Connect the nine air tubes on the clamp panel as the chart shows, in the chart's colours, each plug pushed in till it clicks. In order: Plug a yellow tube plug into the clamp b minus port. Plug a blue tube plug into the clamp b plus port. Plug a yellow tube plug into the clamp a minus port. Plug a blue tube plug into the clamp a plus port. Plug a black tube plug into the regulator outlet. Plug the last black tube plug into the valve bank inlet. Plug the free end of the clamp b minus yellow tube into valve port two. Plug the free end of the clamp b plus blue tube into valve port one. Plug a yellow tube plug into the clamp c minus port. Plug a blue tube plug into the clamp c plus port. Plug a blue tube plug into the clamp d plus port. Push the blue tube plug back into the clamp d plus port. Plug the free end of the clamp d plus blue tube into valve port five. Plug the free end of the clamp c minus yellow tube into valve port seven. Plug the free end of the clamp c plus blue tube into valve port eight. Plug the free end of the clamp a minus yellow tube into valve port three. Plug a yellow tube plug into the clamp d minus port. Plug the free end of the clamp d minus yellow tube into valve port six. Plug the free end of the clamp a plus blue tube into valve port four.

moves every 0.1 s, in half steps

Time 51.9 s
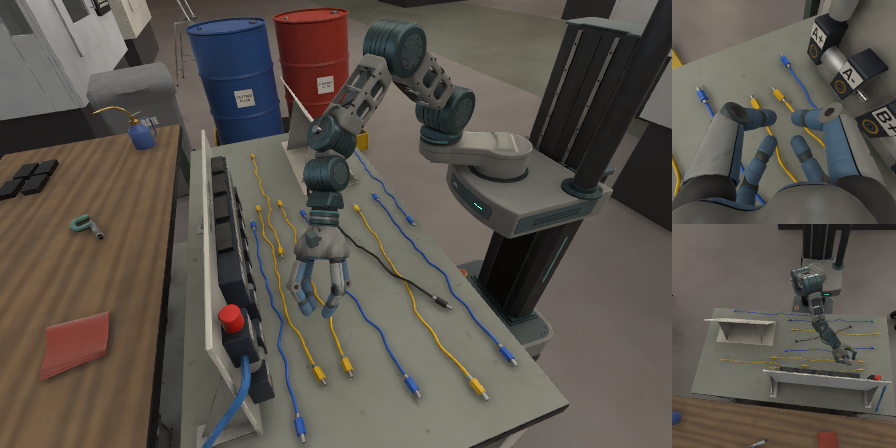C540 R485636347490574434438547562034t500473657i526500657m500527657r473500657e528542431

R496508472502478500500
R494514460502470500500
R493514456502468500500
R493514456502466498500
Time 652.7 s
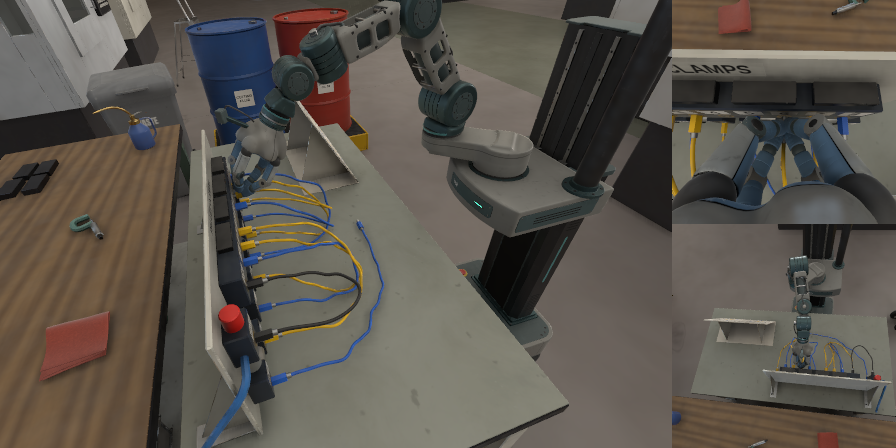C540 R441603408445582481532541586001t500494657i510500659m500514660r486500660e538529452

R481500494
R477498493500500500500
R475498493500500500500
R479498494499500504500
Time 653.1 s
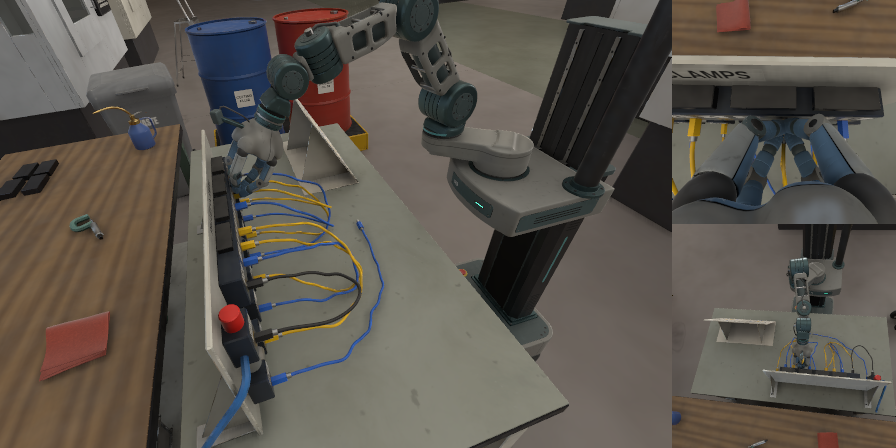C540 R440603408447583482532539586001t500494657i509500658m500514660r486500660e536530451

R481498494496500511500
R483500494492500519500
R485500495491500525500
R489500496490500529500
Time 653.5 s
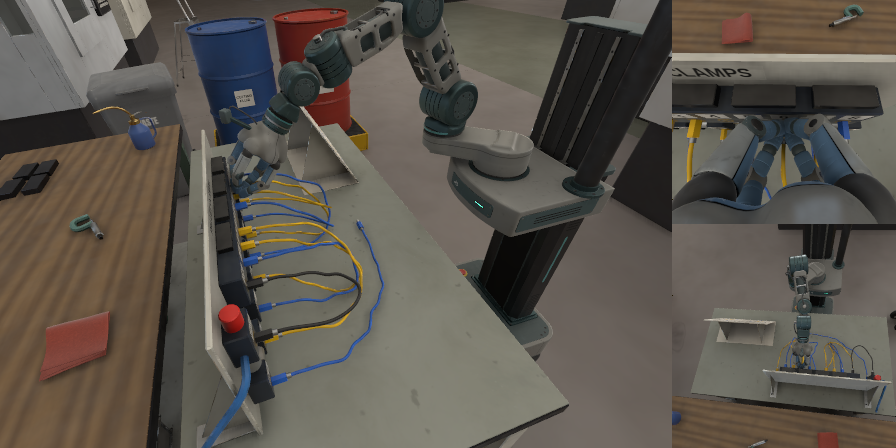C540 R440603408438575479528546584001t500494657i510500659m500514660r486500660e539529453

R490498498492500527500
R494498499494500517500
R496498499496500509500
hold
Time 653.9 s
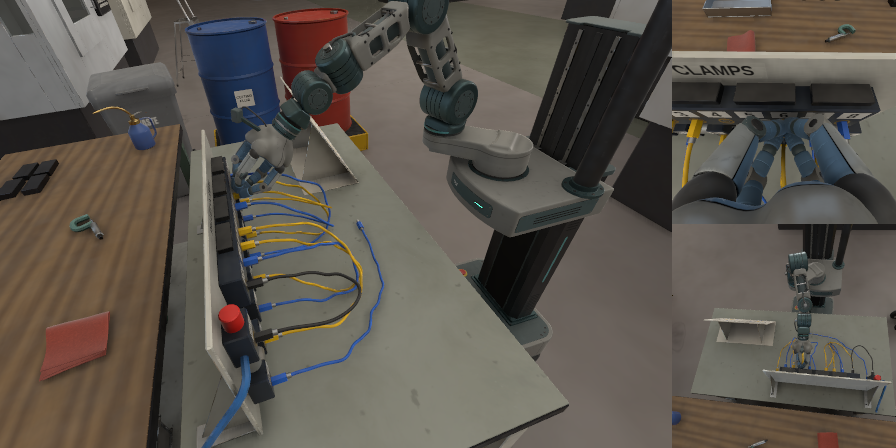C540 R441603408431569476523551583001t500494657i510500659m500514660r486500660e542528455

hold
R494496499i461500468m500457466r543500466
Rt500516488i472500478m500468476r533500476
R496496499t500496497i496500493m500492491r508500491
Rt500484500i514500498m500510497r490500497
Rt500486500i515500500m500512498r488500498
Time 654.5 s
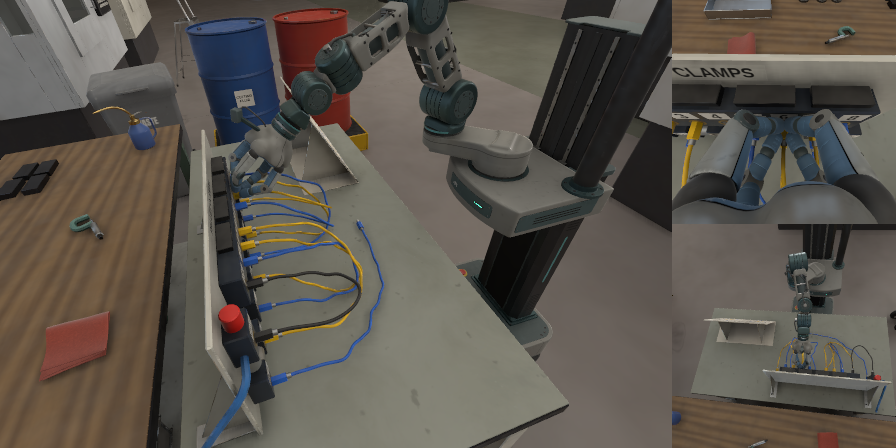C540 R440603408431568476523552582014t500486655i514500655m500518657r482500657e542528455

Rt500485502i514500502m500512500r487500499
Rt500488502i513500503m500507500r492500500
Rt500489502i512500503m500502500r498500500
Rt500489503i512500503m500499500
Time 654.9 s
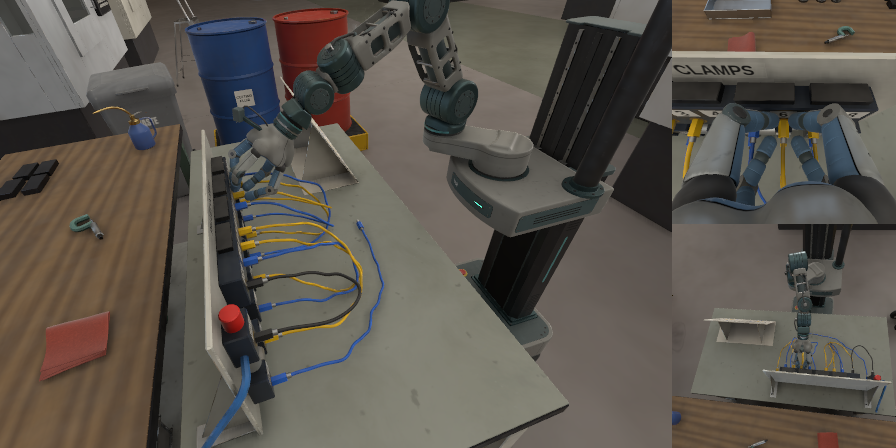C540 R441603408431568476523552582031t500477655i522500655m500527657r472500657e543527455

R495500497t500493503i507500503m500499500r499500500
R496500497t500500501i497500500m500494498r506500498
Rt500506498i488500496m500486494r514500494
R498498498t500510495i483500492m500482491r519500491
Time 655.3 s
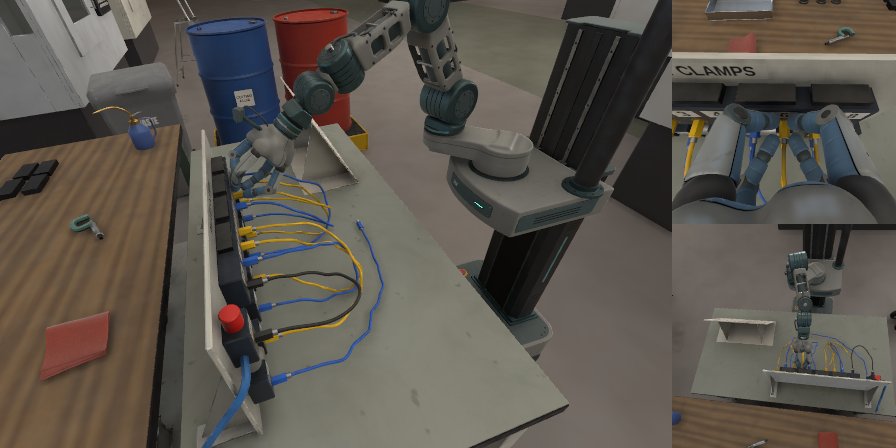C540 R441603408430568476522552582018t500481654i516500654m500518654r481500653e543527455

R504496503t500494503i507500503m500505503r496500503
R509492504
R513484505t500491504r488500506
R517476506m500505502
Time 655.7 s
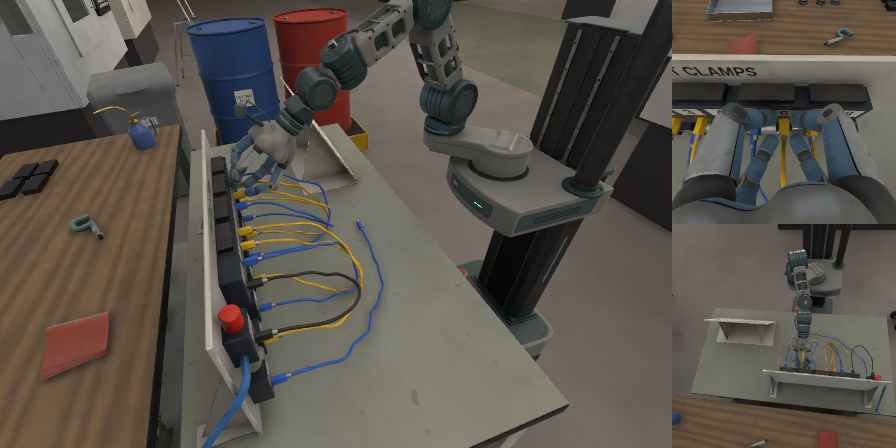C540 R443600408430568476522552582032t500474658i525500657m500525657r475500657e544526456

R523466507
R533460509502500500500
R549462510508504500500i501500500
R565468510516506501500
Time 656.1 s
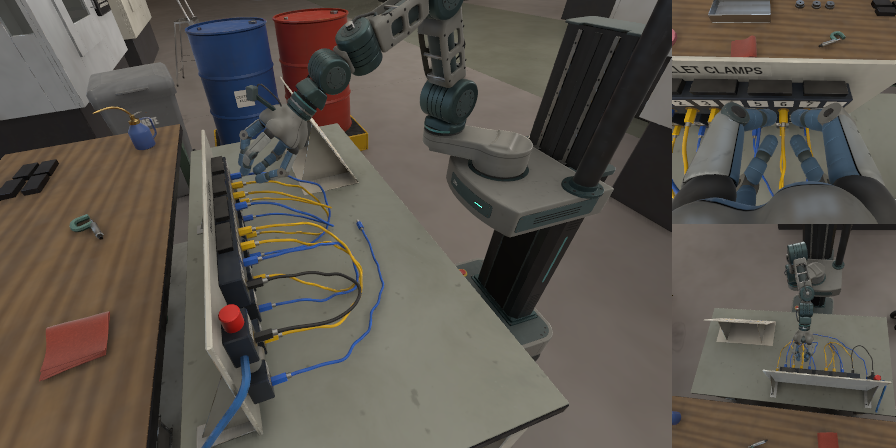C540 R451592411430568479523549584033t500473658i526500658m500526658r474500658e552523460

R566474506536490505500
R558480506553472509500
R550488506563462509500
R546496504566458508500
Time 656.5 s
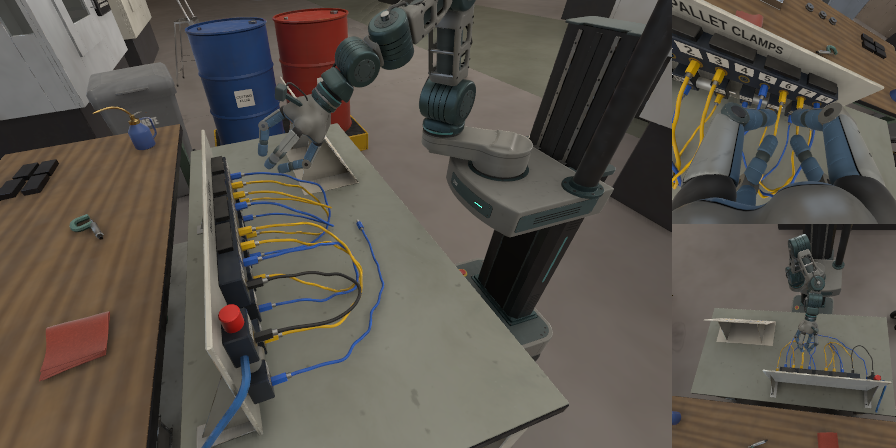C540 R463589413428569491502516599034t500473658i526500658m500526658r474500658e560520461

R545506501565458503500
R542514503565458501500
R542516503566456499500
R543516501564456499500
